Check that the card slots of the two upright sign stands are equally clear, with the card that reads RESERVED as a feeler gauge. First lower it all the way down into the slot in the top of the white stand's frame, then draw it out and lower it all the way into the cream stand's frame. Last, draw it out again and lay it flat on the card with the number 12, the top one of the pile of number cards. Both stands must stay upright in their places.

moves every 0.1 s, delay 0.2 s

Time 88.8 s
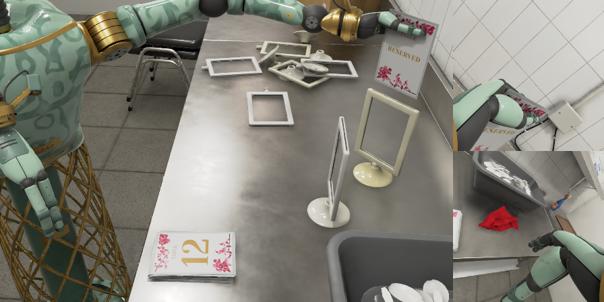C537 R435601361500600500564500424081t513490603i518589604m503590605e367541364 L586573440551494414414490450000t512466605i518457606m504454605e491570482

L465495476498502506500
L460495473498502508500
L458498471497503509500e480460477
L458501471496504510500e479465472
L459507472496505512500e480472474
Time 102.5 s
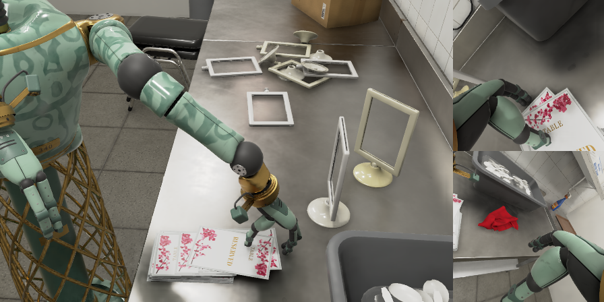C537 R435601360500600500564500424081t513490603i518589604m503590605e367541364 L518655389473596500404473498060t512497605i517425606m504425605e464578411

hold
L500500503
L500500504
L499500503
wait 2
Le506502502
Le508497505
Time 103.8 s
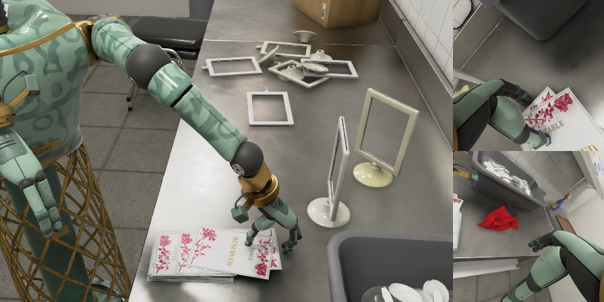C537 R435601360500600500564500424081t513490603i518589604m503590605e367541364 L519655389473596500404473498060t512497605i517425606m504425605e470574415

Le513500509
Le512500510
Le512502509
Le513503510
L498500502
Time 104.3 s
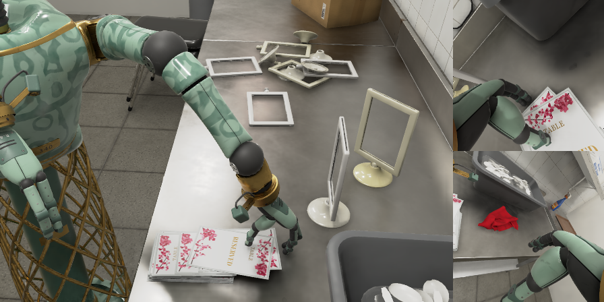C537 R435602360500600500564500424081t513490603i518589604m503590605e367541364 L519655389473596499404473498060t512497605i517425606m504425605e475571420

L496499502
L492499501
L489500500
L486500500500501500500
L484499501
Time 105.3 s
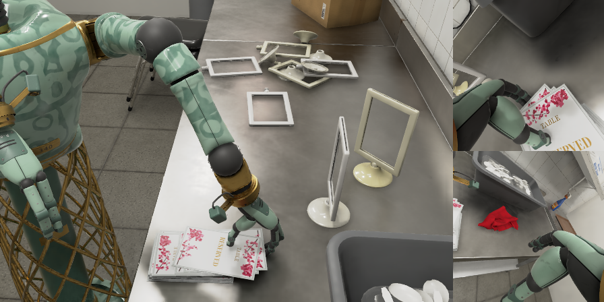C537 R435601360500600500564500424081t513490603i518589604m503590605e367541364 L508655389473596500404473500060t512497605i517425606m504425605e470566417

L482500500500501501500
L484500500
L487500501
L490500501
L494500501500501500500
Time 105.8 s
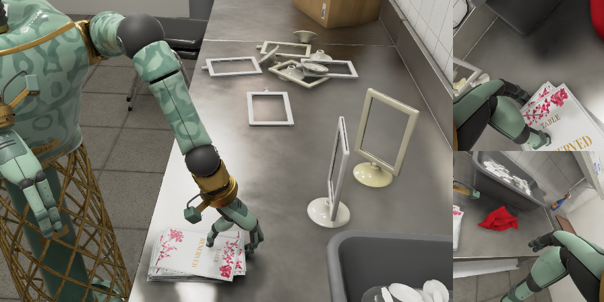C537 R435601360500600500564500424081t513490603i518589604m503590605e367541364 L499655388473596501404473501060t512497605i517425606m504425605e464563415

L497500501
hold
L500499501
L502498502
L504494502
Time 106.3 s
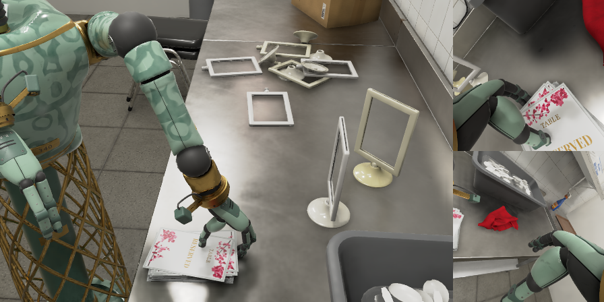C537 R435601360500600500564500424081t513490603i518589604m503590605e367541364 L497655388473596501404473502060t512497605i517425606m504425605e463563415

L506489501
L505483501
L504478502
L502480501
L501486501
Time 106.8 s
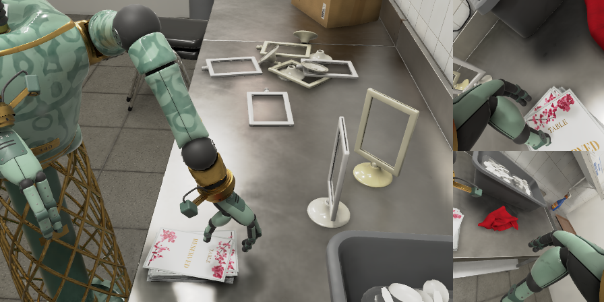C537 R435601360500600500564500424081t513490603i518589604m503590605e367541364 L500649388473596501404473502060t512497605i517425606m504425605e464558418

L500492502
hold
hold
hold
L499500501
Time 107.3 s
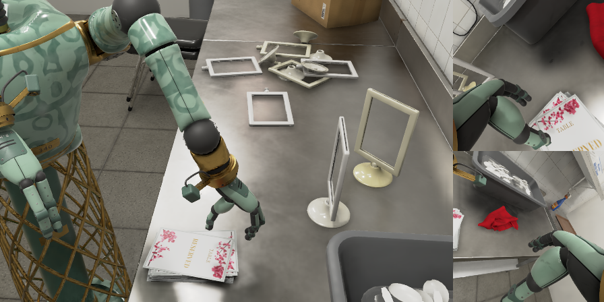C537 R435601360500600500564500424081t513490603i518589604m503590605e367541364 L501643388473596501404473502060t512497605i517425606m504425605e464555419

hold
L499500500
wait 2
L501499506499501498500t500499500i500499500m500502500
L504498513499503496500t500496500i500508500m500505500
L508497524499505493500
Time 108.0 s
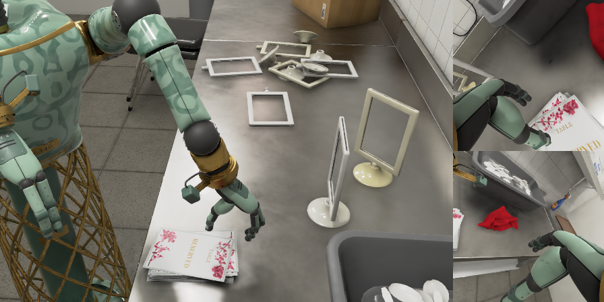C537 R435601360500600500564500424081t513490603i518589604m503590605e367541364 L501643389474597501404474503060t512497605i517425606m504425605e464555419

L512496534498507490500t500496500i500502500m500505500
L515495542497509487500t500496500i500502500m500504500
L516494547497511485500t500496500
L516494548496511485500t500500499i500499500m500501500
L517494548496511485500t500495500i500502500m500502500e510514495
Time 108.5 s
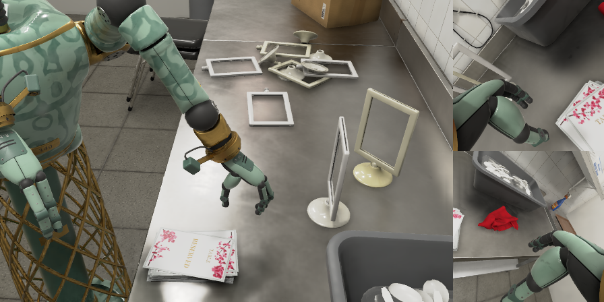C537 R435601360500600500564500424081t513490603i518589604m503590605e367541364 L509641407494600498402494518047t513491605i517431606m504432605e457552418

L519494547497511484500t500498500i500501499m500501500e527512506
L521495547497510483500t500496500i500503499m500501500e537514512
L523498544497508483500t500501500i500500499m500499500e539521514
L525500540497504483500t500501500i500499500e537527515
L530504532497498482500
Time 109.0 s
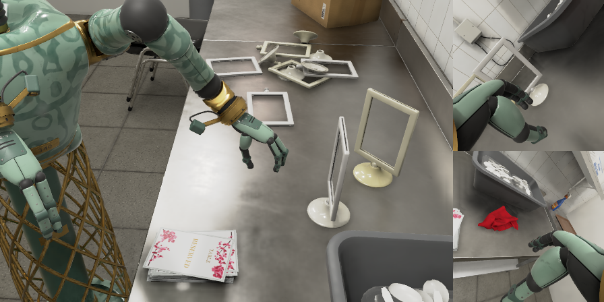C537 R435601360500600500564500424081t513490603i518589604m503590605e367541364 L520638430519598491409521534042t513488604i517433605m504433605e467558419

L536508523496492481500
L540511516495488480500
L542512513495486480500
L542513511495486482500
L540512509496487485500
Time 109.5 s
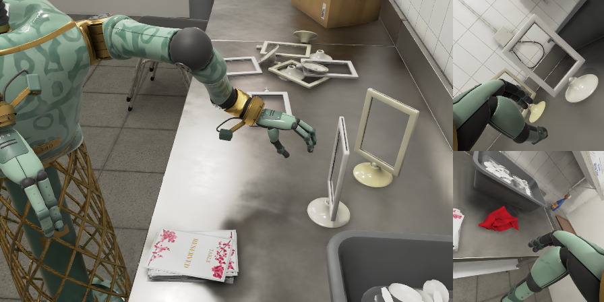C537 R435601360500600500564500424081t513490603i518589604m503590605e367541364 L543643445556582490420557520045t513489604i517432605m504432605e485578428

L534509507497491490500
L526506505497494494500
L517503502498497496500
L509501500
L503500499
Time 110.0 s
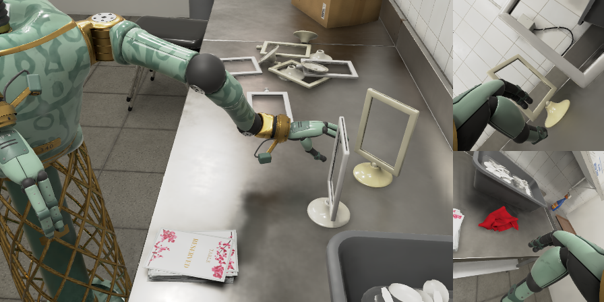C537 R435601361500600500564500424081t513490603i518589604m503590605e367541364 L561647450571571496429571506045t513489604i517432605m504432605e489590435

hold
L499499499
hold
hold
L498499500
hold
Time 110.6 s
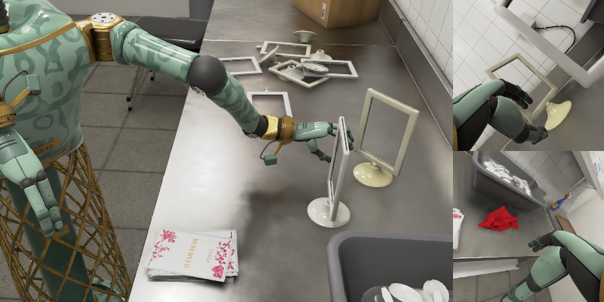C537 R435601361500600500564500424081t513490603i518589604m503590605e367541364 L563647450571571495430571506045t513489604i517432605m504432605e489591436

L499499501
L502499502
L504499503
L505499505
L505499506
L506499506
L506499506
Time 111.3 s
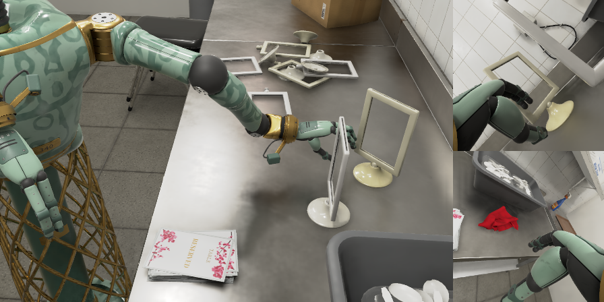C537 R435601361500600500564500424081t513490603i518589604m503590605e367541364 L565647451571571495430571506045t513489604i517432605m504432605e490592438

L506499506
L507499505
L507499504
L507499503
L507499503
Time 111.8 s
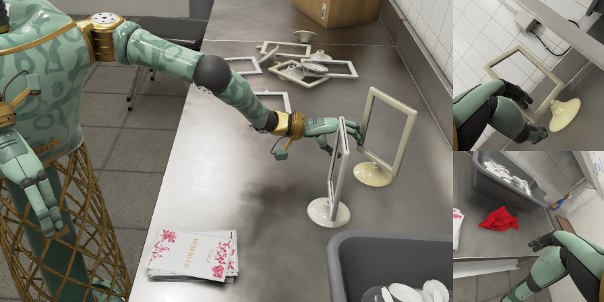C537 R435601361500600500564500424081t513490603i518589604m503590605e367541364 L570647454571571495430571506045t513489604i517432605m504432605e492594442

L507499503
L507499503500501500500
L507498502
L507499501
L507499501
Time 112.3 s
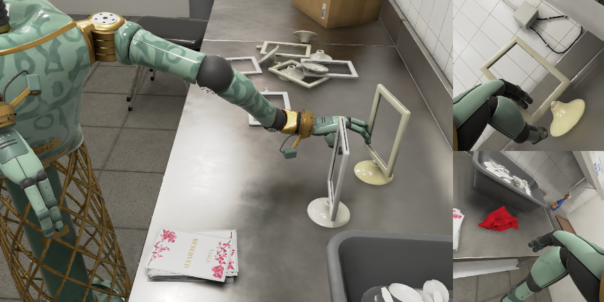C537 R435601361500600500564500424081t513490603i518589604m503590605e367541364 L575647455570571495430571506045t513489604i517432605m504432605e493596446

L507499500
L505499500
L502498500
L500498500
L498498500
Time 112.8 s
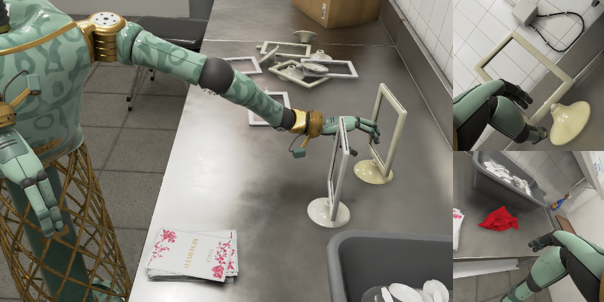C537 R435601361500600500564500424081t513490603i518589604m503590605e367541364 L580647456570571495430571506045t513489604i517432605m504432605e493598449

L494498501
L490498503
L485497504
L481496505
L480496505
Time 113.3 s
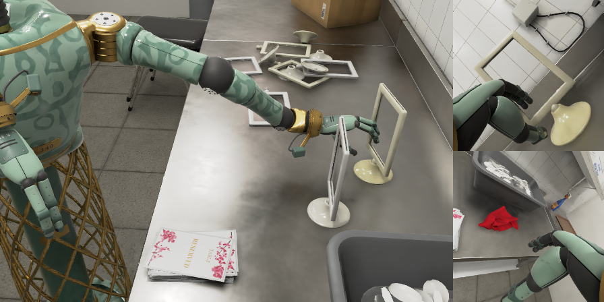C537 R435601361500600500564500424081t513490603i518589604m503590605e367541364 L578647456571571495430571506045t513489604i517432605m504432605e493596447

L483497504e498498491
L488498503e498499494
L493498502e501500500
Le500500500
hold
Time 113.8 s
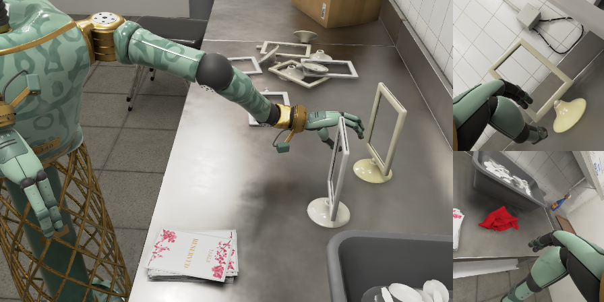C537 R435601361500600500564500424081t513490603i518589604m503590605e367541364 L570646458571571495430571506045t513489604i517432605m504432605e492593443

hold
hold
hold
L498498499
hold
hold
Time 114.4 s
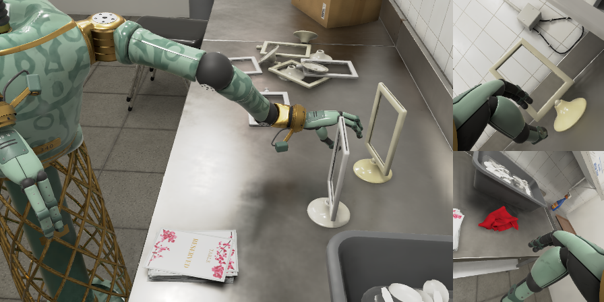C537 R435601361500600500564500424081t513490603i518589604m503590605e367541364 L570646458571571495430571506045t513489604i517432605m504432605e492593443

hold
L498501499500501501500t500498500i500501500m500501500
L499502498500501502500t500494500i500504500m500502500
L500504496500501504500t500499500i500501500m500501500
L501507494500501506500t500495500i500503500m500502500
L502509492501502508500t500499500m500503500
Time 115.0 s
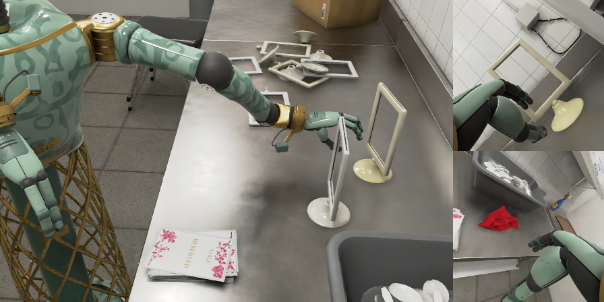C537 R435601361500600500564500424081t513490603i518589604m503590605e367541364 L570646458569572494428569507040t513486605i517434605m504433605e492593443

L503510491501502508500t500496500i500503500m500501500
L504507491501502507500t500501500i501500500
L505504493500502505500t500501500i501500500m500501500
L505501494
L505500495
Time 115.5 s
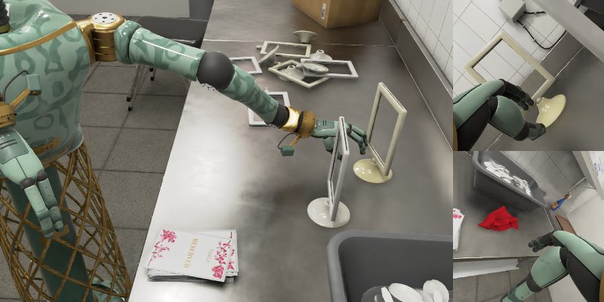C537 R435601361500600500564500424081t513490603i518589604m503590605e367541364 L572652453558581493420558511036t513484605i518436605m504435605e493593444

L505499495i499500500
L505498495
L505498496
L505499496
L505499496
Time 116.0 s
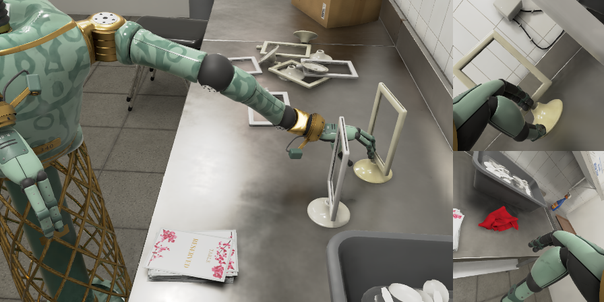C537 R435601361500600500564500424081t513490603i518589604m503590605e367541364 L576652450557582493419558511036t513485605i517436605m504437605e493595446

L504499496
L504498496
L503498497
L501499498
L499499499
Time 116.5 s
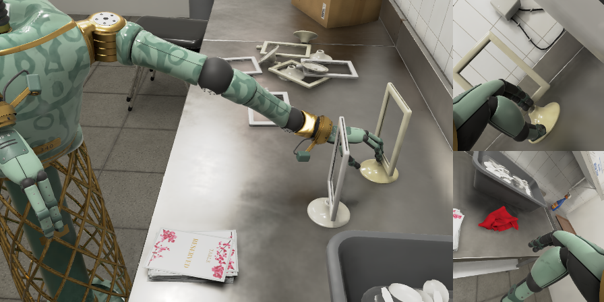C537 R435601361500600500564500424081t513490603i518589604m503590605e367541364 L580652448557582492419558511036t513485605i517436605m504437605e493598448

L496498500
L493497501
L489496502
L486495505
L483492508
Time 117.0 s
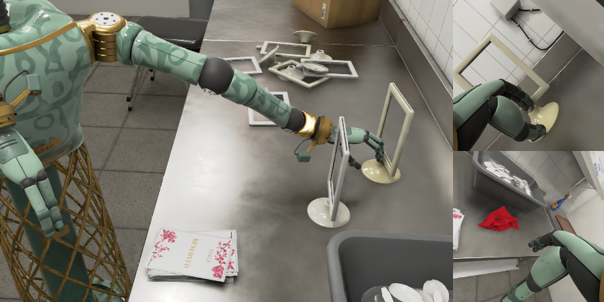C537 R435601361500600500564500424081t513490603i518589604m503590605e367541364 L579652448557582492419558511036t513485605i517436605m504437605e493596447

L481490511
L482489512
L484489511
L488492508
L492495505
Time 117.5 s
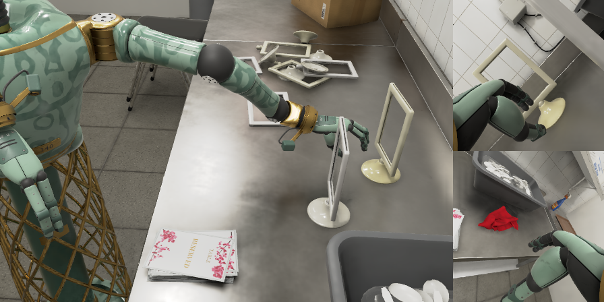C537 R435601361500600500564500424081t513490603i518589604m503590605e367541364 L570647453557582492419558511036t513485605i517436605m504437605e493587443

hold
L498499501
hold
hold
L495497502t500504500i500496500m500495500
L491495505t500513500i500488500m500487500
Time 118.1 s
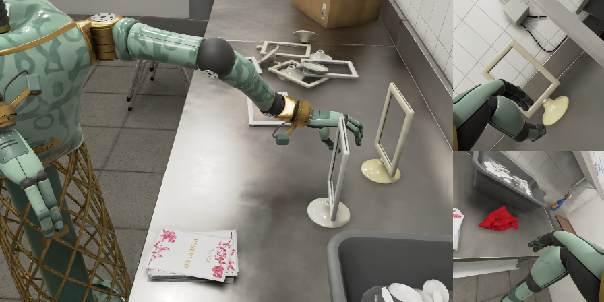C537 R435601361500600500564500424081t513490603i518589604m503590605e367541364 L569646455557582492419558511036t513485605i517436605m504437605e493586443

L486491509t500520500i500480500m500480500e499494495
L481487513t500520499i500482500m500479500
L476484516t500514498
L473481519i500494498
L472476519i500497499
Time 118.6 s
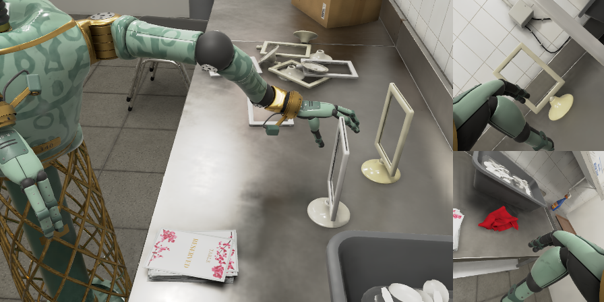C537 R435601360500600500564500423081t513490603i518589604m503590605e367541364 L561641460557582492419558511081t512507604i517414605m504412606e492580442

L473473519
L475474517
L478476515
L484482511
L489489506
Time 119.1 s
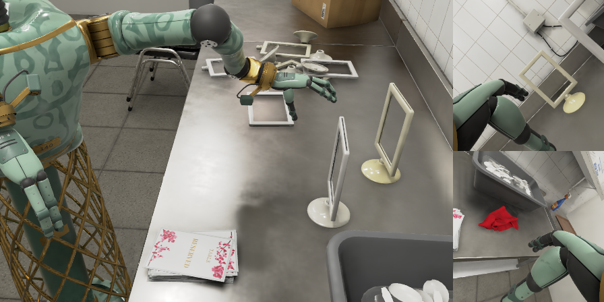C537 R435601361500600500564500424081t513490603i518589604m503590605e367541364 L548628469557582492419558511081t512510603i518411604m504411605e491570443

L494495503
hold
hold
hold
hold
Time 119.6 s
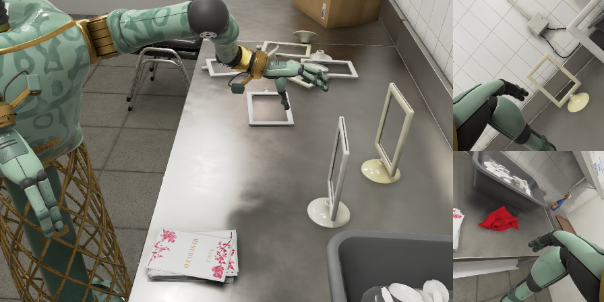C537 R435601361500600500564500424081t513490603i518589604m503590605e367541364 L545624472557582492419558511081t512510603i518411604m504411605e490566443

hold
hold
hold
hold
hold
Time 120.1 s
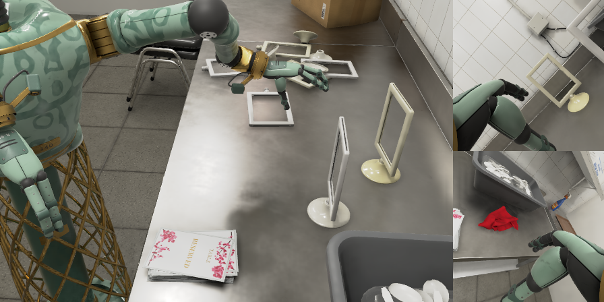C537 R435601361500600500564500424081t513490603i518589604m503590605e367541364 L545624472557582492419558511081t512510603i518411604m504411605e490566443

hold
hold
hold
hold
hold
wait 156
done
